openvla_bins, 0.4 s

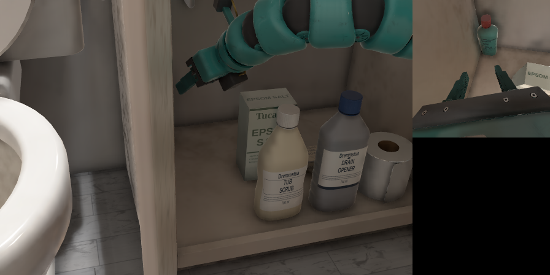R -15 -100 910, -46 26 85, 78 -34 53, 58. Camera 787, 1 -83 -56

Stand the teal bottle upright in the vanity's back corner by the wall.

129 129 128 128 128 128 134
